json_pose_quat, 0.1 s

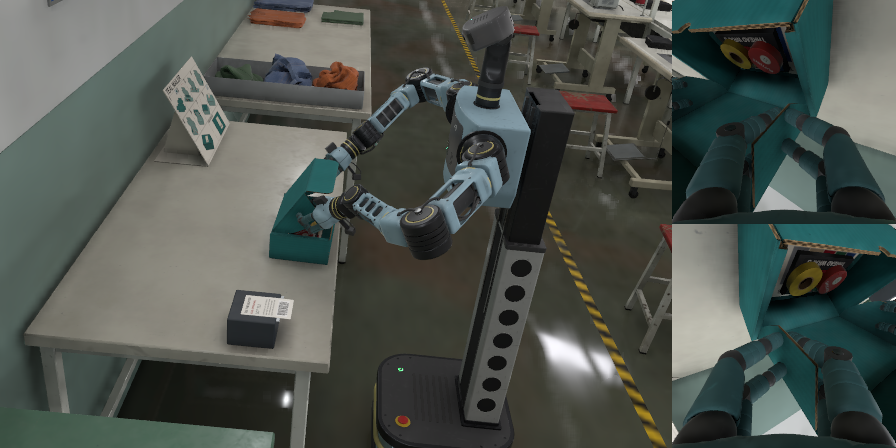R 488 -145 914, 66 49 -57, -31 87 38, 0, tips 18 -8 131, 19 8 131, -19 10 132, -19 -4 128. L 492 88 913, 64 -51 -57, 35 86 -38, 0, tips 18 7 131, 19 -8 131, -19 -9 131, -19 4 128. Base. Camera 388 1719 1807, 1 -88 -48, -99 -6 8
{"right": {"position": [0.488, -0.145, 0.914], "rotation": [0.391, -0.068, 0.885, 0.245], "gripper": 0.000, "thumb": [0.018, -0.008, 0.131], "index": [0.019, 0.008, 0.131], "middle": [-0.019, 0.010, 0.132], "ring": [-0.019, -0.004, 0.128]}, "left": {"position": [0.492, 0.088, 0.913], "rotation": [0.387, 0.084, 0.882, -0.254], "gripper": 0.000, "thumb": [0.018, 0.007, 0.131], "index": [0.019, -0.008, 0.131], "middle": [-0.019, -0.009, 0.131], "ring": [-0.019, 0.004, 0.128]}, "base": [0.000, 0.000, 0.000]}

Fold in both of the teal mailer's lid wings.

{"right": {"position": [0.478, -0.143, 0.907], "rotation": [0.378, -0.070, 0.889, 0.251], "gripper": 0.001, "thumb": [0.018, -0.010, 0.131], "index": [0.019, 0.010, 0.131], "middle": [-0.019, 0.012, 0.132], "ring": [-0.019, -0.006, 0.128]}, "left": {"position": [0.491, 0.087, 0.904], "rotation": [0.380, 0.089, 0.884, -0.257], "thumb": [0.019, -0.008, 0.123], "index": [0.018, 0.017, 0.115], "middle": [-0.020, 0.017, 0.116], "ring": [-0.020, -0.006, 0.125]}}
